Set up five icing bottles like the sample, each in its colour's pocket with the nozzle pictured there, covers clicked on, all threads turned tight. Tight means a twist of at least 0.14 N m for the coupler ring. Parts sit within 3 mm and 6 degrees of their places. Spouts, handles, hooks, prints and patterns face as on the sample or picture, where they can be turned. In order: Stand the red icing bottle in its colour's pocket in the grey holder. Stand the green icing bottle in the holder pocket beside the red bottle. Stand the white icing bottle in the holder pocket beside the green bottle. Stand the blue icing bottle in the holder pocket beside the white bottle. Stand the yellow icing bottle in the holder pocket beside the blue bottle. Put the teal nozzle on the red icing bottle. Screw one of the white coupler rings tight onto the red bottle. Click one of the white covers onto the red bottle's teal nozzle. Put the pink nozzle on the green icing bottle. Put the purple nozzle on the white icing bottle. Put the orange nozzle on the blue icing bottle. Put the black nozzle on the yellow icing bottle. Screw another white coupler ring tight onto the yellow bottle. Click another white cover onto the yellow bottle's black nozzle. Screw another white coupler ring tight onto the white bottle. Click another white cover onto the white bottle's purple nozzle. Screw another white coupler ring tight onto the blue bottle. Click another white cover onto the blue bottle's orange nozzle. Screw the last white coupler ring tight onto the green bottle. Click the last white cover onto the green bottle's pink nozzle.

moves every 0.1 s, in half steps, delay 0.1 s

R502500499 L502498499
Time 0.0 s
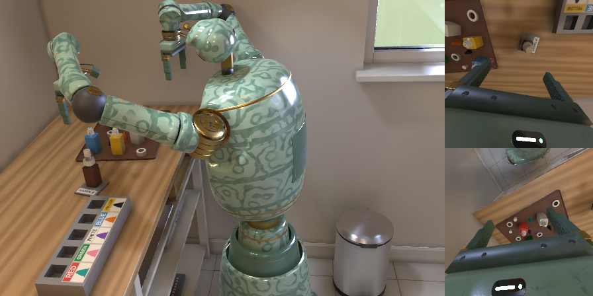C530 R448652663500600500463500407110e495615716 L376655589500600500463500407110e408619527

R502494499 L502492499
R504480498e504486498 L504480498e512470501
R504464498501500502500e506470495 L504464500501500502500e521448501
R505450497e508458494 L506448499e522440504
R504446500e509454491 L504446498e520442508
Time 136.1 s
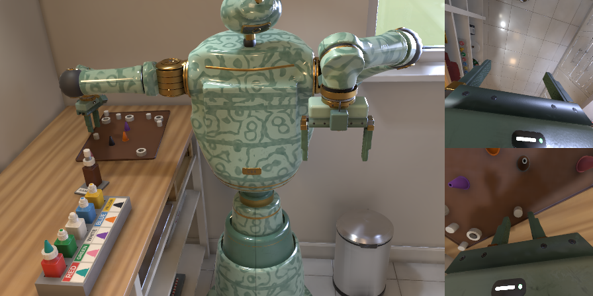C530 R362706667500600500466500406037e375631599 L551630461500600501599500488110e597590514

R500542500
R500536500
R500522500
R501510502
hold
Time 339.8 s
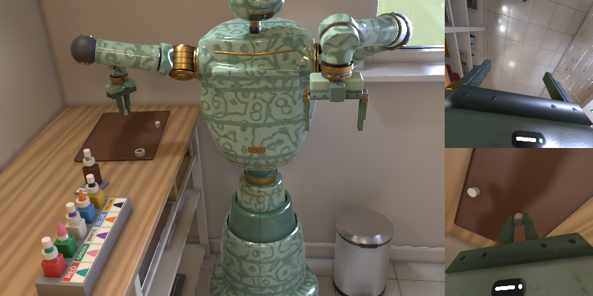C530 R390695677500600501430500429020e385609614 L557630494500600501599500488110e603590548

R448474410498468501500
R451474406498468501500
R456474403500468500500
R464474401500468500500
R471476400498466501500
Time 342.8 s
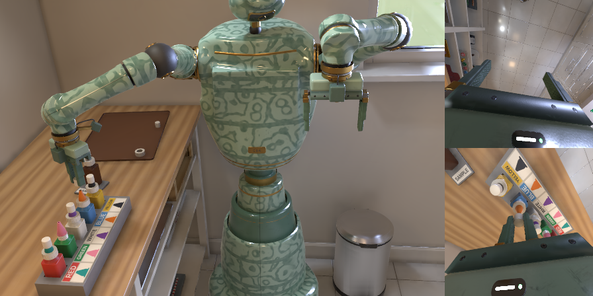C530 R389676523500600501578500438020e452601554 L557630494500600501599500488110e603590548

R501506502
hold
R500500500
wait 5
R499498503
hold
hold
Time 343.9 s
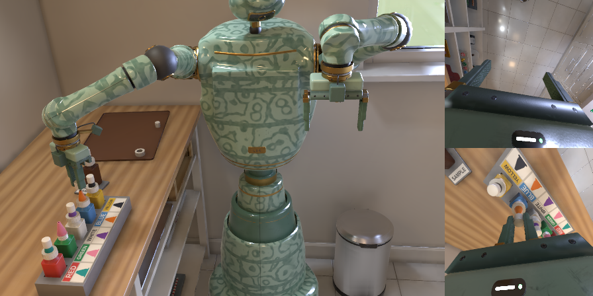C530 R389677523500600500578500438020e452603553 L557630494500600501599500488110e603590548

R501498502
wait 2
R501506502
R501516502
R500522500
R500522500
R501520502
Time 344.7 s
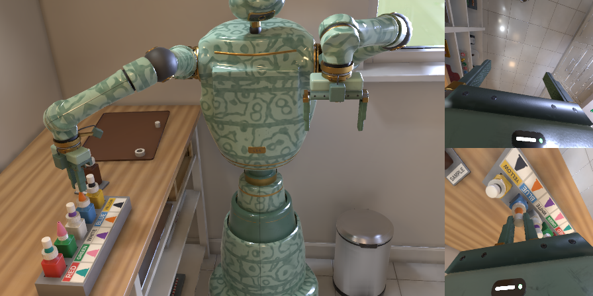C530 R389680523500600500578500438020e452604553 L557630494500600501599500488110e603590548

R501518502
R501516502
R500516500e498502501
R500520500
R500526500
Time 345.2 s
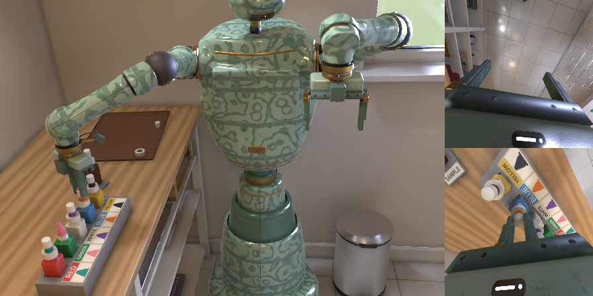C530 R389684523500600500578500438020e451606552 L558630494500600501599500488110e603590548

R501526502
R501524502
R501514502
R501504502
R501494502
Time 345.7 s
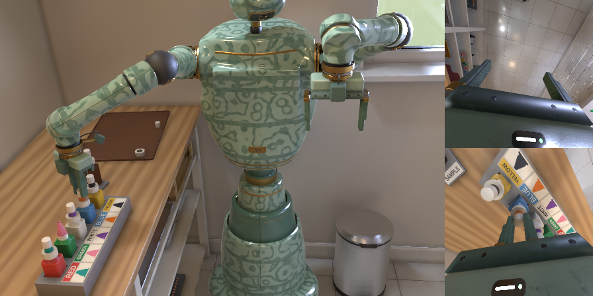C530 R389684523499600500578500438020e451606552 L558630495500600501599500488110e603590548

R501486502
R500486500
hold
hold
hold
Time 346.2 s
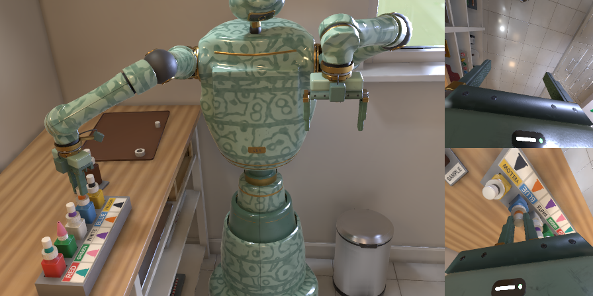C530 R389682523500600500578500438020e451605552 L557630494500600501599500488110e603590548

hold
R501496502
hold
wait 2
R501506502
R501510502
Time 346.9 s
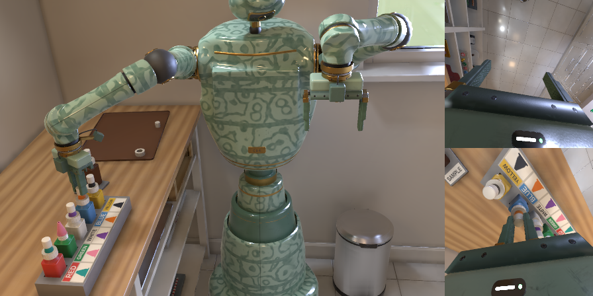C530 R389682523500600500578500438020e451605552 L557630494500600501599500488110e603590548

R501508502
R500502500500500500513
hold
R499500503
hold
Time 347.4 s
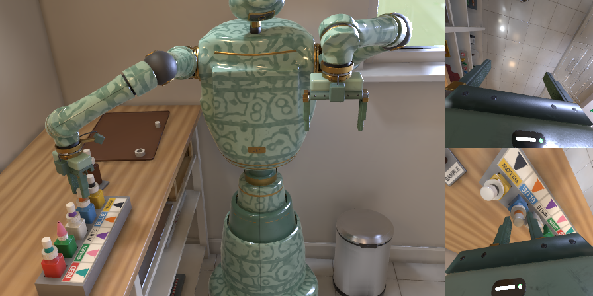C530 R389684523500600500578500438033e451606552 L557630494500600501599500488110e603590548

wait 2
R501492502
R501482502
R500470500
R500462500
R501466502
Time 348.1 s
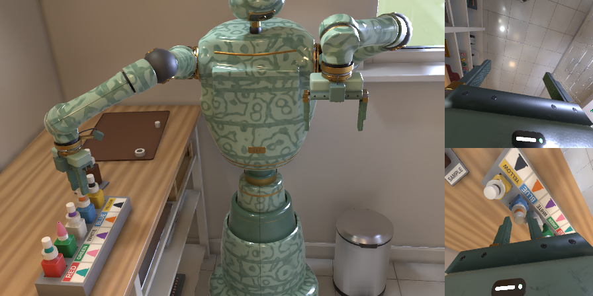C530 R389681523500600500578500438033e452604553 L557630494500600501599500488110e603590548

R501478502
R498490501
R498496501
hold
hold
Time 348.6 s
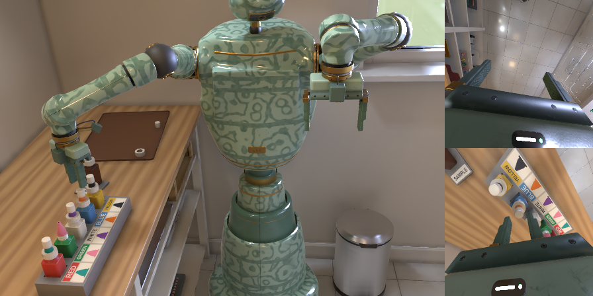C530 R389675523500600500578500438033e452602553 L557630494500600501599500488110e603590548

hold
B502501500
B505503500
R502500499 B509505500
B513508500
B516510500
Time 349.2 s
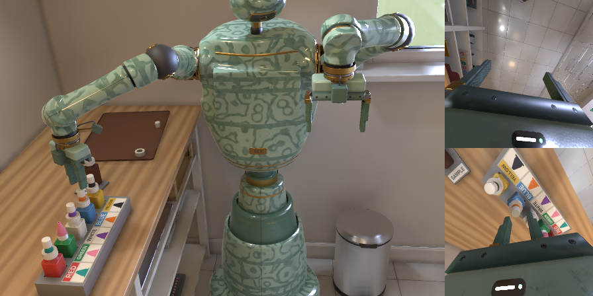C530 R390675520500600500578500438033e453602551 L558630492500600500599500488110e604590545

B518511500
B520511500
B522512500
B522513500
B522513500
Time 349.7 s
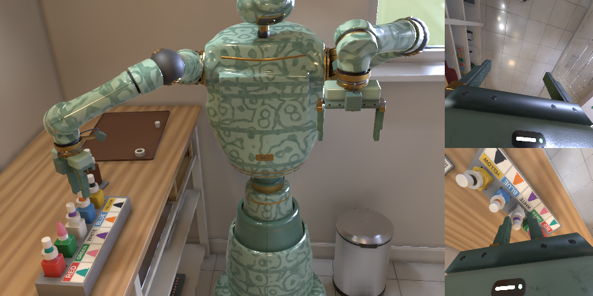C530 R395676508500600500578500438033e458602540 L563630480500600501599500488110e609590534

B521513500
B520512500
B518510500
B515508500
B512507500
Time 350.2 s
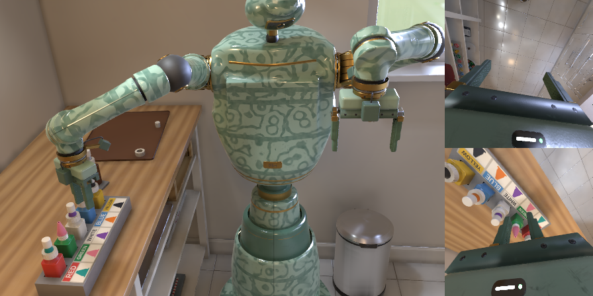C530 R400676496500600500578500438033e463602528 L568630468500600501599500488110e614590523

B509505500
B505503500
hold
hold
hold
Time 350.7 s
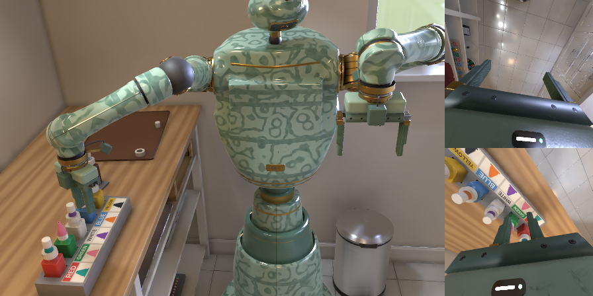C530 R401676493500600500578500438033e465602524 L570630465500600501599500488110e616590518

hold
hold
R498496510
R496494522500498500500
R488496547
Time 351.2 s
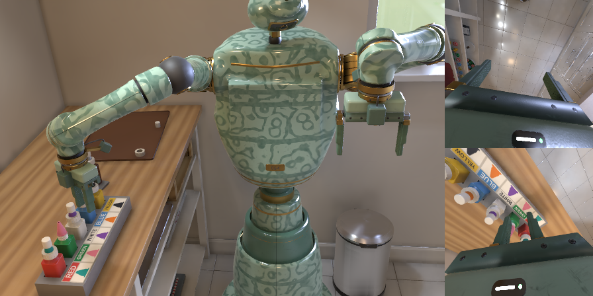C530 R401675495500600500578500438033e465602524 L570630465500600501599500488110e616590518

R482498570500496500500
R477496591500494500500
R473496604500494500500e492476511
R471498610501494502500e488478511
R473498609501492502519e479482511
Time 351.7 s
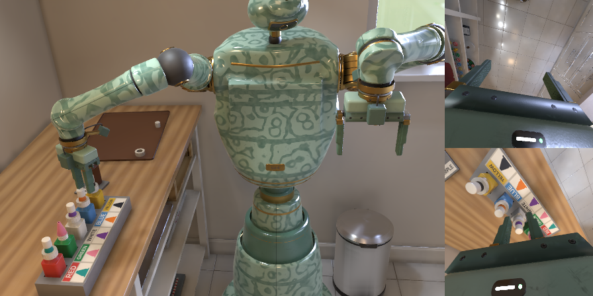C530 R396674517500600500581500442033e465597526 L570630465500600501599500488110e616590518

R473498609500492500500
R472498611502494499500
R472498611503494501500
R473496609501494502500
R473496609501494502500e447486523
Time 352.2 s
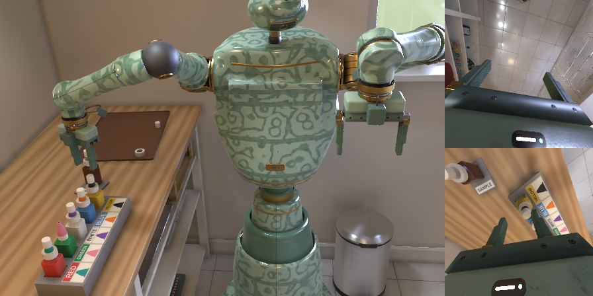C530 R389674547500600500585500447052e456593530 L570630465500600501599500488110e616590518

R473498609503492501500
R473500609502492499500
R476500610500494500500
R484504612501494502500
R495510611503492501500
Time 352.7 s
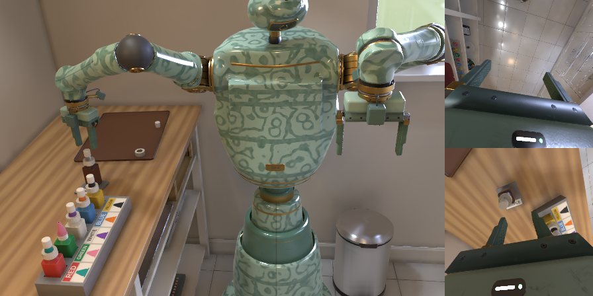C530 R383674576500600499588499453052e439591537 L570630465500600501599500488110e616590518

R509516608503492501500
R522524606501492502500
R536532599501492502500e448506543
R548536592502494499500
R559540587502494499500
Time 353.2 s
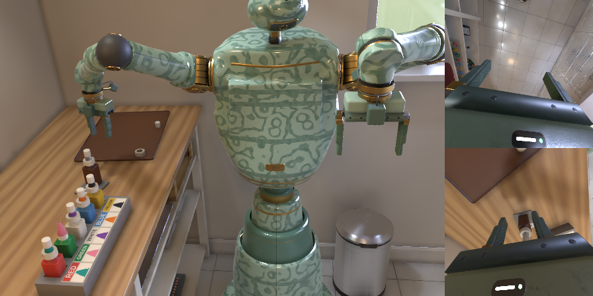C530 R389681605500600499592500460052e424592548 L570630465500600501599500488110e616590518

R564542579501492502500
R565544577501492502500
R563546573502494499500
R551556559502496499500
R538564543502496499500
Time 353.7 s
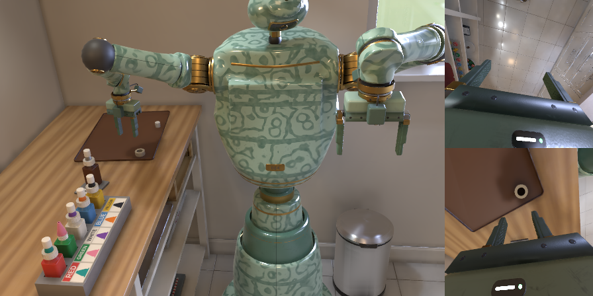C530 R406693625500600500594500465052e409598562 L570630465500600501599500488110e616590518

R521554523
R508534507
R503516501
R500506500
hold
